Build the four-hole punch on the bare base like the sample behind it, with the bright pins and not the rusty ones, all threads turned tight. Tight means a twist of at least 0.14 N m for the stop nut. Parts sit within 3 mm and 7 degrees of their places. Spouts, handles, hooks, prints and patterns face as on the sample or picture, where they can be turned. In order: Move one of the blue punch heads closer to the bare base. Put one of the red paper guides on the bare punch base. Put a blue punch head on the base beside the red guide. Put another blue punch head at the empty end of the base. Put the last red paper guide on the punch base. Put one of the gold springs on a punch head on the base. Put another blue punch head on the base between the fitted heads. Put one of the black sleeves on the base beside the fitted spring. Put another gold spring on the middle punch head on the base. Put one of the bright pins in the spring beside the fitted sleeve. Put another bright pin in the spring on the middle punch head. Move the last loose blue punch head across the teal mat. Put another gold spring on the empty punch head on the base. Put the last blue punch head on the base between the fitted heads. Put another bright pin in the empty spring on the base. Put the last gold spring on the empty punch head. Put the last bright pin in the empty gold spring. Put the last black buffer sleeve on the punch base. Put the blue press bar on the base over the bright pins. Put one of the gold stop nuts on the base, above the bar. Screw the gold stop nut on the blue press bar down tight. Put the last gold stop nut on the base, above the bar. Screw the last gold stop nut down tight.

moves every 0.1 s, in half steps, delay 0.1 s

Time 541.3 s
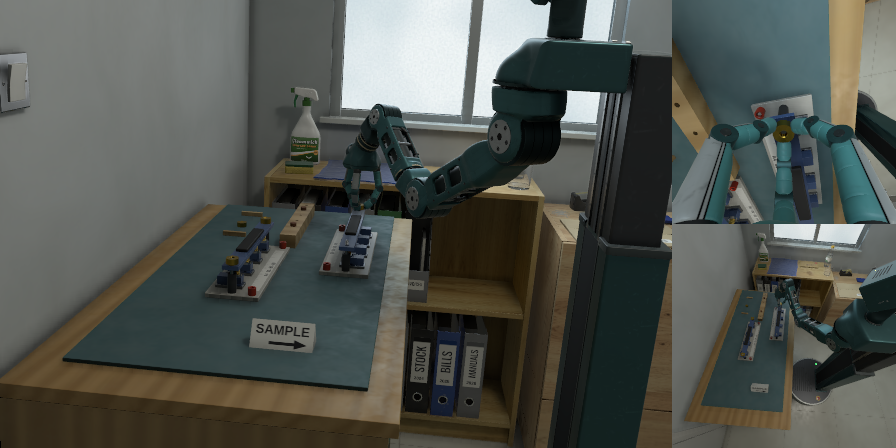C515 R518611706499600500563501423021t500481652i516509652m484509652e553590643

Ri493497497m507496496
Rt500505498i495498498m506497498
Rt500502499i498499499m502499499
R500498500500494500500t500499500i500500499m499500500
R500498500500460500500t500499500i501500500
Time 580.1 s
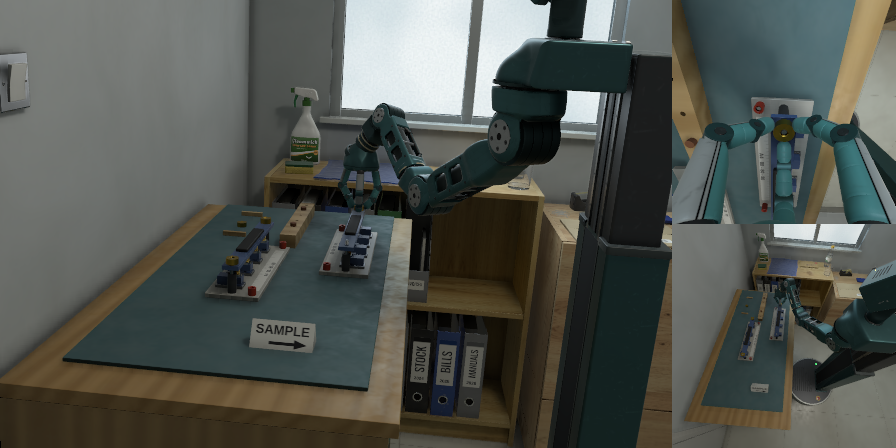C515 R518612706500600499591499459029t500477651i518510651m479512652e555587647

R499500502501398503500t500499500i502501500m499501500
R500500500499400502500t500498500i503502501
R500498500499398502500t500498501i503502502
R500498500499404502500
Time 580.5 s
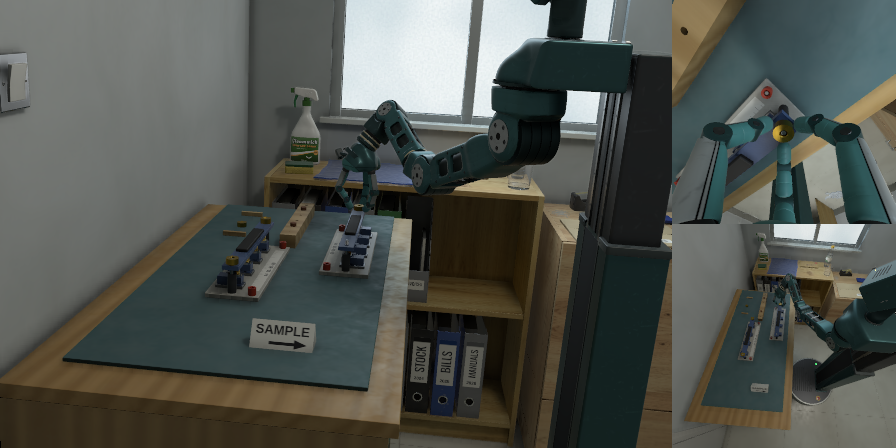C515 R518612706500600499597500523032t500476652i520512651m478512652e556579652

R500498500499436502500
hold
R501502498500496500500i501500500
hold
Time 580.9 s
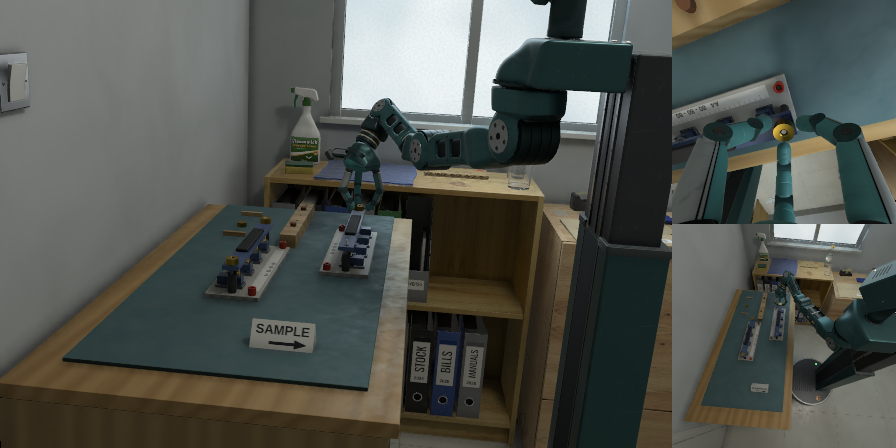C515 R518612706500600499582501558034t500475653i522513652m478513652e555566656

R500500500
Rt500502500i498499500m501499500
R499502502t500505500i496498500m504498500
R500504500t500505500
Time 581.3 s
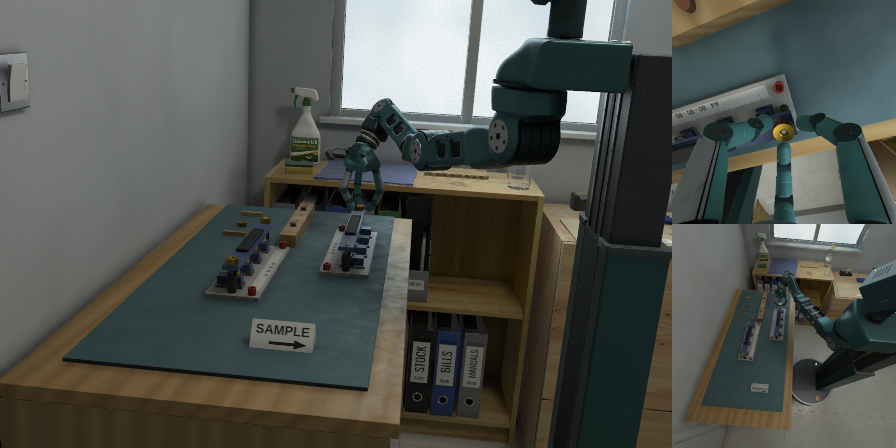C515 R518612706500600499582501558031t500477653i521512652m479512652e555566656

Rt500505500i496498500m504498500
Rt500504500i496498500m504498500
Rt500501500i499500500m501500500
R502500501500504500500t500507497i492495496m508495496
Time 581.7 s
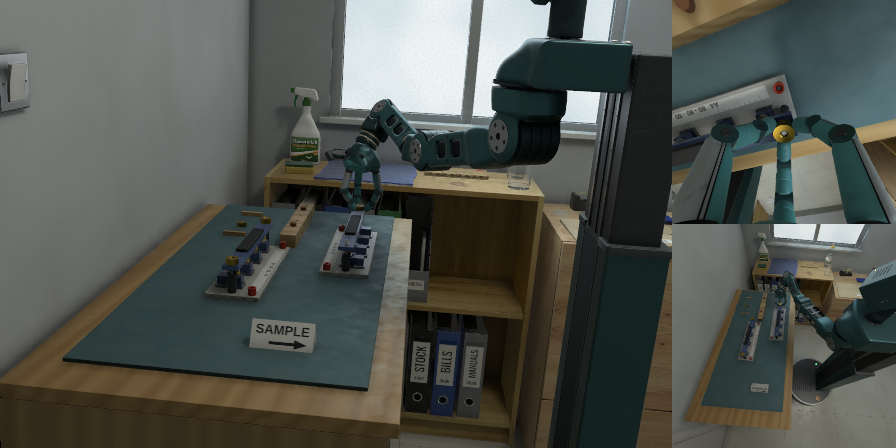C515 R518612706500600499582501558024t500480653i518510653m483510653e555566656

R501502503500534500500t500514493i483490490m517490490
R500500500501570498500t500520489i477487485m523487485
R500500500501588498500i479488487m522487486
R500500500500592500500t500518490m521488487
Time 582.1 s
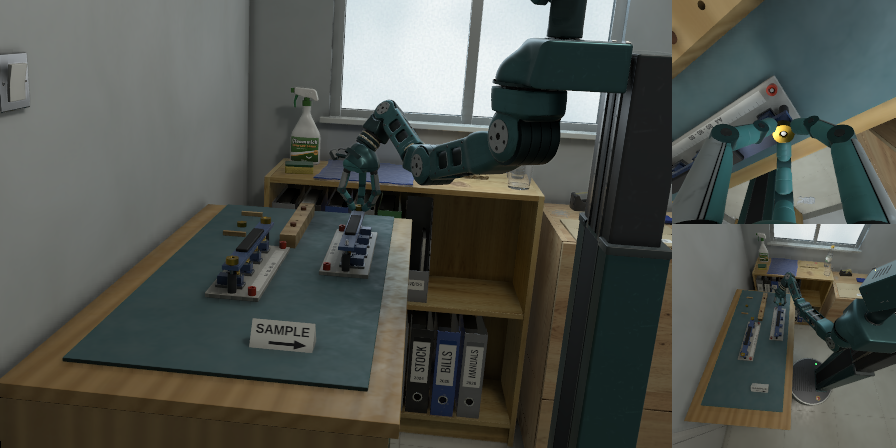C515 R518612706500600499598500519020t500482652i515509651m484509651e556578652

R500500500500592500500
R501500498500592500500t500516492i483490490m519489489
R501500498500592500500t500517491i482489489m520488487
R501500498500588500500t500518491i481489488m522487486
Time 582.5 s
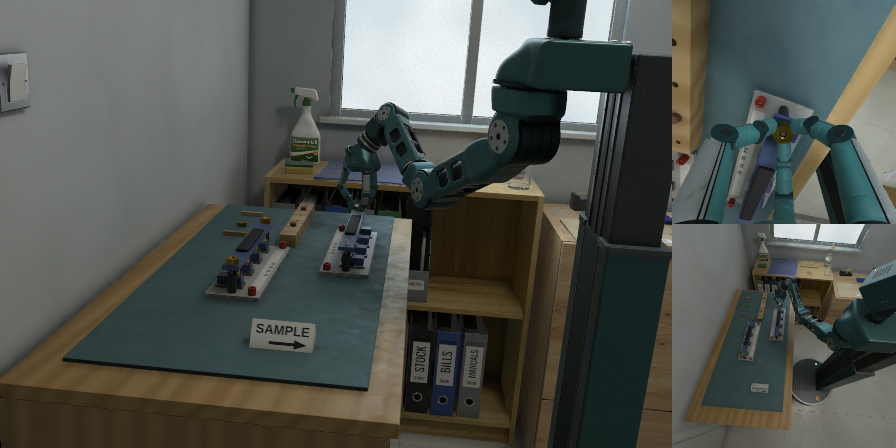C515 R518612706499600499589500454020t500481652i514508651m484509652e556588646

R498500499501560498500
Rm521487486
hold
hold
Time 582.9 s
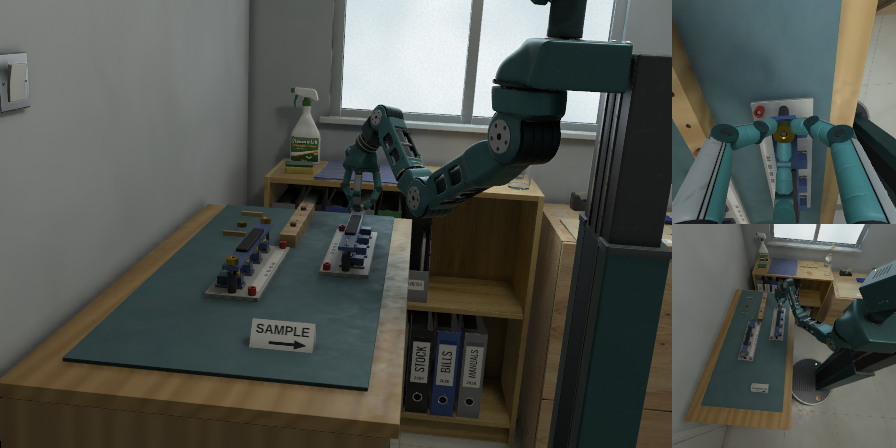C515 R518612706500600500574500433020t500482652i515509651m484509651e554590644

R500498500t500510495i489493494m512492493
R500496500t500501500i499499500m501499500
Rt500499500i501500500m499500500
R500498500500496500500t500499500i501501500m499501500
R501498498500466500500t500498499i501501499m499501499
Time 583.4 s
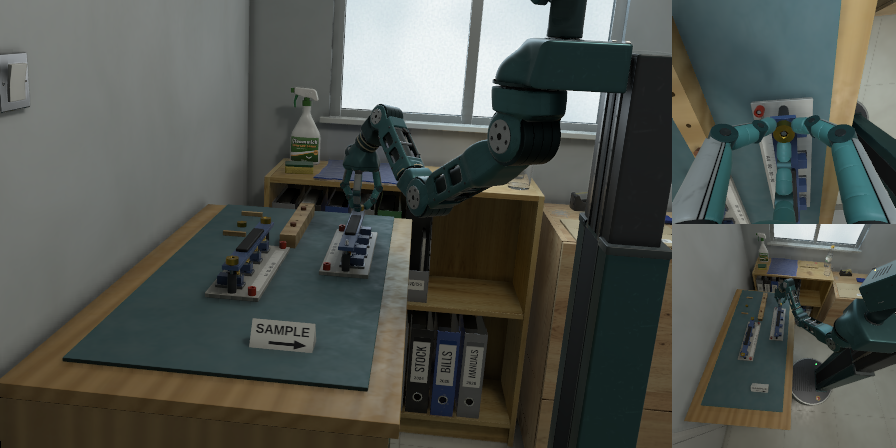C515 R518612706500600500575500434024t500480652i517510652m482510652e554590644

R501500498500434500500t500498499i502501499m499501499
R502500501499420502500t500496500i502501500m498501500
R500500500499416502500t500498500i502501500
R500500500499416502500t500498501i502501501m498501501
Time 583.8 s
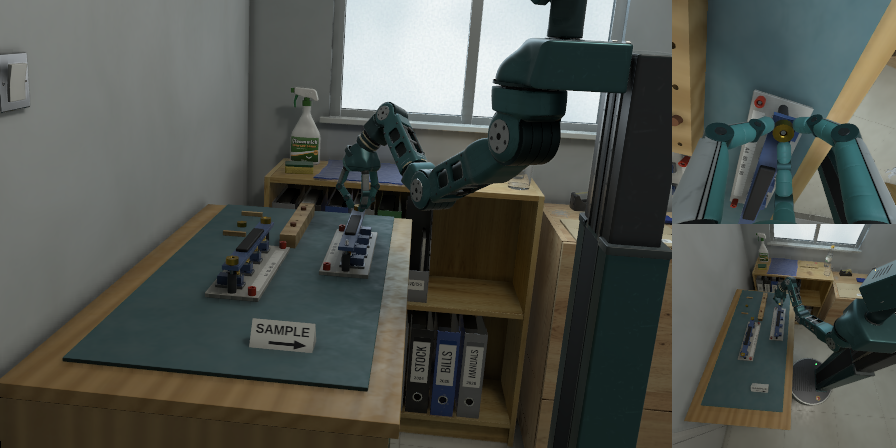C515 R518612706500600499598500482029t500477652i519511651m480511651e556584649

R500498500499416502500t500498501i502501501m498501501
R500498500500416500500i502501501
R499500502502422501500m498501500
R500500500499450502500t500499500i502501500
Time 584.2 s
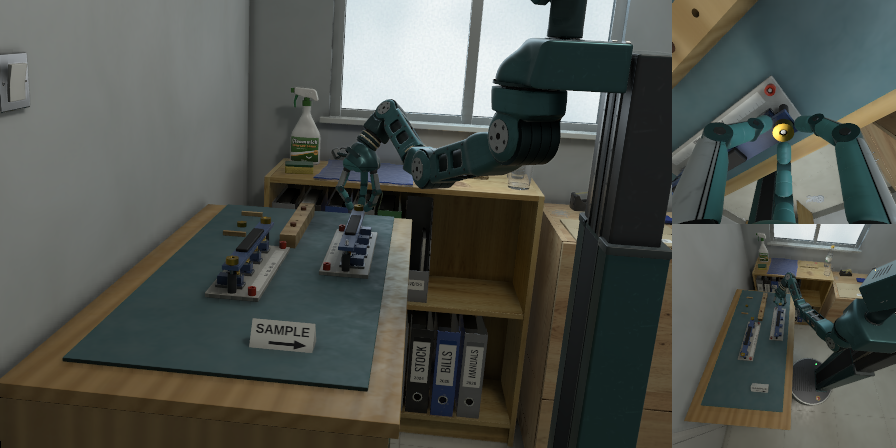C515 R518612706500600500591500542033t500475653i521512652m479512652e556572654

R500498500499482502500
hold
R500500500
Rt500503500i498499500m502499500
R500502500t500505500i497498500m503498500
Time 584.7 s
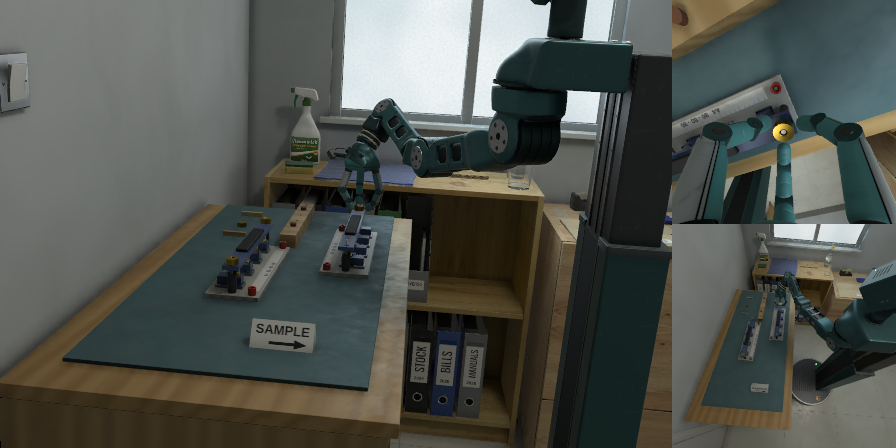C515 R518611706499600499587501549034t500475652i522513652m478513652e555570655

R500504500t500505500
Rt500505500i497498500m504498500
Rt500505500i497498500
Rt500500499i497498501m504498501
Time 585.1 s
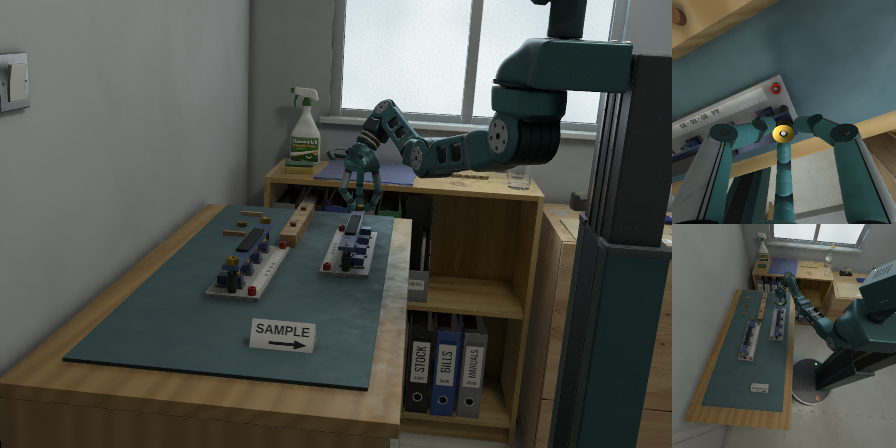C515 R518612706499600499587501549025t500480653i518511652m482510652e555570655

R500500500501506498500t500499499i496498500m504498500
R502502501501542498500t500506498i496497498m505497498
R500502500500580500500t500514494i487493492m512493492
R500500500500598500500t500521491i480488487m520488487
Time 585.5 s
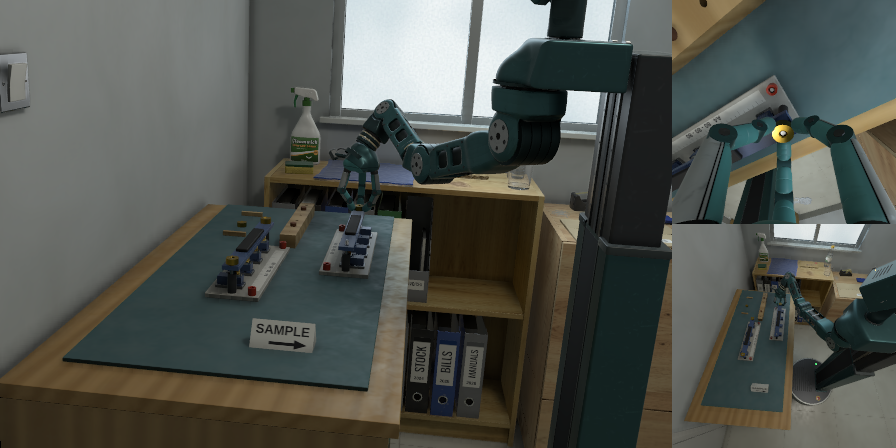C515 R518612706500600500598500522021t500481652i516509652m484509652e556577652

R500500500500604500500t500521490i478487486m521487486
R500500500500604500500i480488487
R502500501500596500500i480488487
R502500501500562500500i479487487m522487486
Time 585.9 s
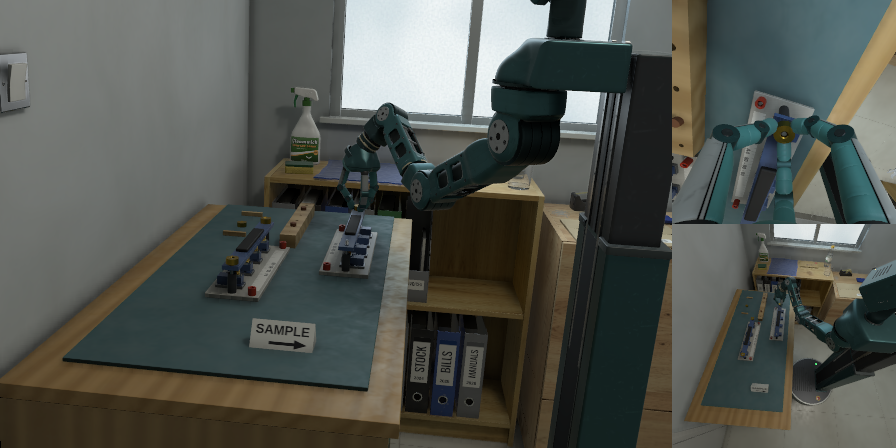C515 R518612707499600499587500451019t500483652i515509651m484510652e555588646

hold
R501500498
hold
Rt500514493i484491491m517490490
